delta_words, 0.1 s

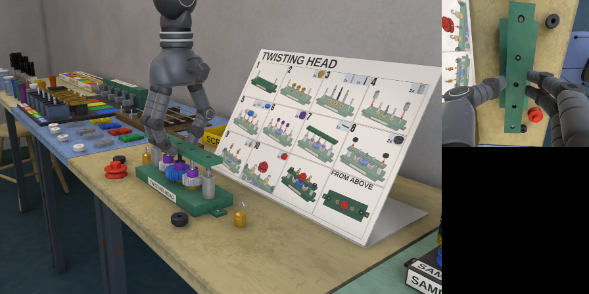R -77 232 739, 1 100 -1, -80 0 -60, 28, tips 0 -25 175, 15 26 177, -15 26 178. Base. Camera 334, 0 31 95, 100 0 0

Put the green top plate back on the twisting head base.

R down 5 close 15t500524490i500479493m500479493 B500500500
